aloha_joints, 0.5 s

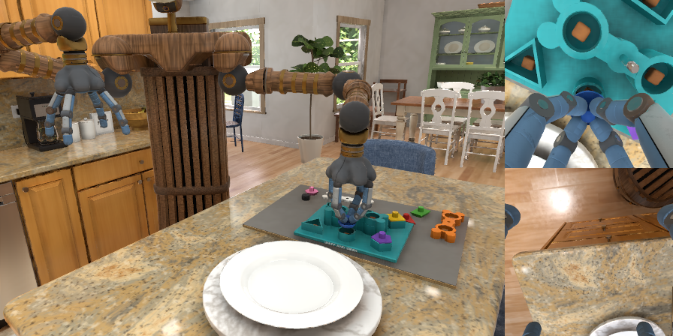R joints 47 105 -75 117 110 -96 -17, 570 -145 352, 0 0 -100, 0 100 0, 195, tips 0 -110 179, 109 0 179, 0 109 179, -109 0 179. L joints 77 88 -96 93 88 -84 -32, 636 594 101, 0 -1 -100, -67 75 0, 12, tips 0 15 178, 16 0 178, 0 -17 178, -15 0 179. Torso joints 396. Base. Camera 1551 345 543, -95 -2 -31, -1 100 -3
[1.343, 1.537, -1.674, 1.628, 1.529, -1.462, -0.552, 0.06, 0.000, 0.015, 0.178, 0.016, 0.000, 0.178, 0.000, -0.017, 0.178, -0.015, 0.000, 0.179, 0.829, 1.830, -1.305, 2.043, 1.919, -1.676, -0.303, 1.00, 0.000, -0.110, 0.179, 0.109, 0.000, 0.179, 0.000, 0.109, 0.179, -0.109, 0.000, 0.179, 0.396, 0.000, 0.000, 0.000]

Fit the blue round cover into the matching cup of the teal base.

[1.345, 1.523, -1.681, 1.629, 1.513, -1.452, -0.550, 0.00, 0.000, 0.005, 0.174, 0.002, 0.000, 0.171, 0.000, -0.003, 0.171, 0.000, 0.000, 0.170, 0.829, 1.829, -1.306, 2.043, 1.919, -1.676, -0.304, 1.00, 0.000, -0.110, 0.179, 0.109, 0.000, 0.179, 0.000, 0.109, 0.179, -0.109, 0.000, 0.179, 0.396, 0.000, 0.000, 0.000]
